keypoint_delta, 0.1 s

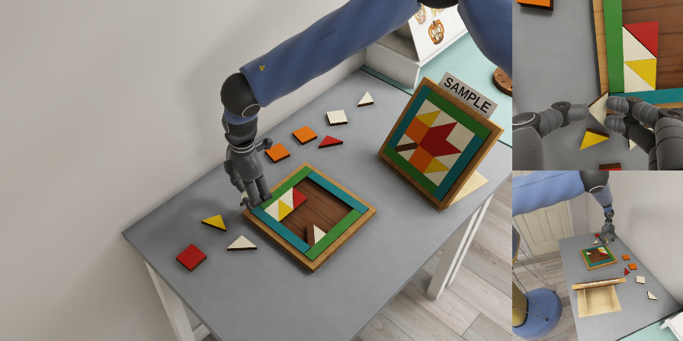R -82 989 808, -2 100 1, 57 2 -82, 21, tips 0 -24 159, 15 20 160, -15 20 160. Base. Camera 1045, -4 74 67, 100 6 0

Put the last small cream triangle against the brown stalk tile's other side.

R545501468504501479499500515t500504498i500498499m500498499 B500500500
